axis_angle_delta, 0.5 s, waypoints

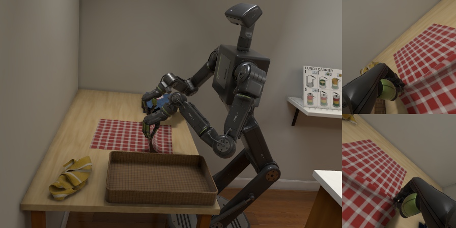R 436 -136 78, 1 -1 -100, 100 0 1, 0, tips 16 34 124, 21 46 124, 3 44 124, -13 47 122, -28 49 109. L 440 142 77, 2 1 -100, -100 0 -2, 0, tips 12 -38 124, 22 -49 125, 3 -50 126, -12 -47 122, -28 -49 109. Base. Camera 584 1421 722, -16 -91 -38, -98 12 13

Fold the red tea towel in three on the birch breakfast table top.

right position: 4.1 -0.1 3.8; rotation: -0.07 -0.45 -0.89 1.0; thumb: 0.2 2.7 -1.2; index: -0.3 -1.6 -0.7; middle: 0.1 -0.5 -0.3; ring: 0.0 0.1 0.0; little: 0.0 0.1 0.0
left position: 4.3 -0.2 3.8; rotation: -0.24 -0.63 -0.74 0.7; thumb: 0.7 -3.2 -1.6; index: -0.3 1.8 -0.9; middle: 0.1 1.0 -0.5; ring: 0.0 -0.1 0.0; little: 0.0 0.0 0.0
base: 0.0 0.0 0.0
